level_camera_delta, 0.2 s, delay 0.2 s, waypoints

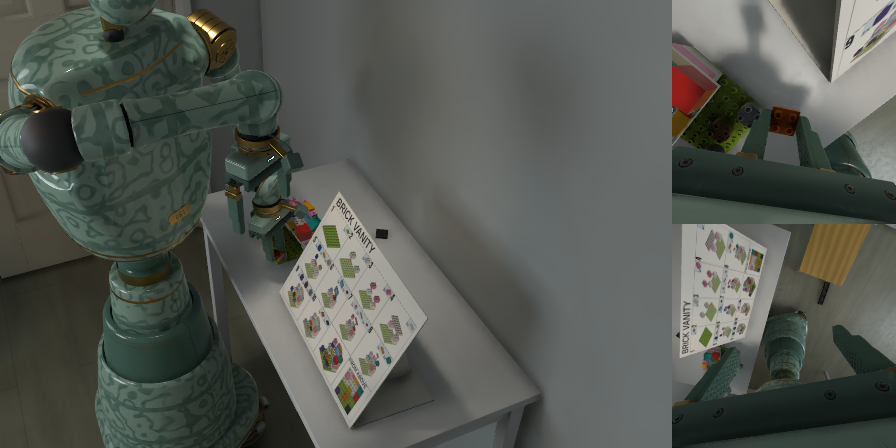R -111 790 1004, 0 100 0, -56 0 -83, 110. L -128 1235 1394, 9 99 -6, -52 0 -85, 31. Base. Camera 1302, 1 63 77, 100 -2 0

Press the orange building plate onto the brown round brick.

R500500500500500500500 L484492524501455500490 B500500500
